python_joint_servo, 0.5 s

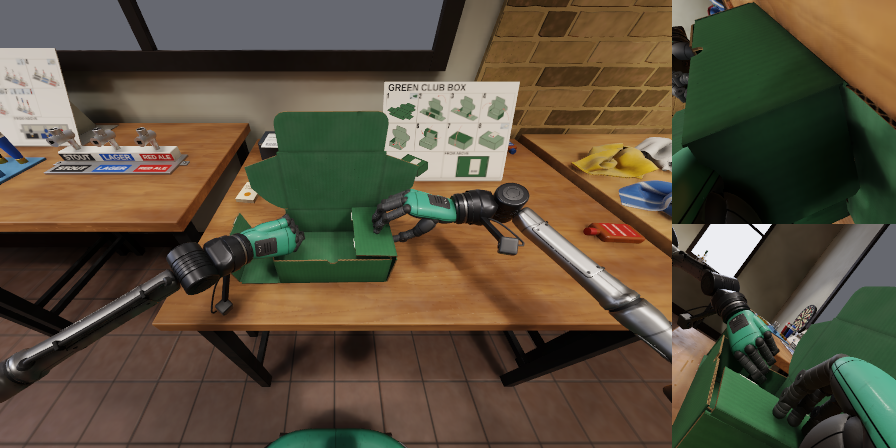R joints 43 49 -31 96 123 -62 -70, 510 -110 88, 6 61 -79, 11 78 62, 33, tips 14 23 124, 21 70 125, 4 72 125, -13 68 122, -27 70 109. L joints 30 55 -39 123 33 -24 -56, 554 115 56, 92 -1 -38, 2 100 1, 0, tips 17 -38 106, 19 -52 108, 7 -45 63, -10 -43 56, -22 -42 50. Torso joints 174. Base. Head 0 32. Camera 181 -1 439, 71 0 -70, 0 -100 0
right.servo_j([0.742, 0.849, -0.541, 1.683, 2.151, -1.081, -1.214])
right.gripper.move(0.033)
right.move_thumb(0.014, 0.023, 0.124)
right.move_index(0.021, 0.070, 0.125)
right.move_middle(0.004, 0.072, 0.125)
right.move_ring(-0.013, 0.068, 0.122)
right.move_little(-0.027, 0.070, 0.109)
left.servo_j([0.517, 0.969, -0.677, 2.145, 0.585, -0.419, -0.975])
left.gripper.move(0.000)
left.move_thumb(0.017, -0.038, 0.106)
left.move_index(0.019, -0.052, 0.108)
left.move_middle(0.007, -0.045, 0.063)
left.move_ring(-0.010, -0.043, 0.056)
left.move_little(-0.022, -0.042, 0.050)
torso.move(0.174)
base.move(0.000, 0.000, 0.000)
head.move(-0.001, 0.564)

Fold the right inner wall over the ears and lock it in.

right.servo_j([1.026, 0.784, -0.770, 1.638, 1.883, -1.268, -0.958])
right.gripper.move(0.030)
right.move_thumb(0.015, 0.025, 0.124)
right.move_index(0.021, 0.069, 0.125)
right.move_middle(0.004, 0.070, 0.125)
right.move_ring(-0.013, 0.066, 0.122)
right.move_little(-0.028, 0.067, 0.109)
left.servo_j([0.477, 0.952, -0.671, 2.120, 0.530, -0.360, -0.988])
left.move_thumb(0.020, -0.055, 0.095)
left.move_index(0.023, -0.035, 0.096)
left.move_little(-0.021, -0.042, 0.050)
